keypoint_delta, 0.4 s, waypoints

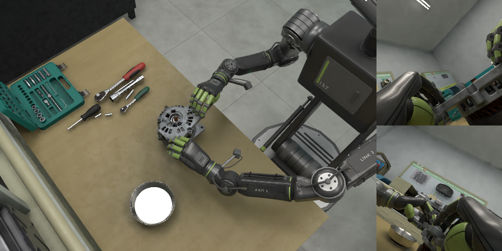R 39 1090 633, -45 44 -77, -23 -90 -38, 14, tips 11 34 123, 22 64 125, 4 62 126, -12 56 121, -28 59 110. L -52 1090 519, -73 46 51, 38 89 -26, 10, tips 15 -32 123, 20 -56 124, 4 -57 123, -12 -54 121, -28 -56 109. Camera 1968, -1 88 47, 100 1 0

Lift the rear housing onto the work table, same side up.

R500501499504506503501498499t500498500i500502500m500502500r500502500l500502500 L500499500497494502504511498t503466485i500516494m500507497l500500500
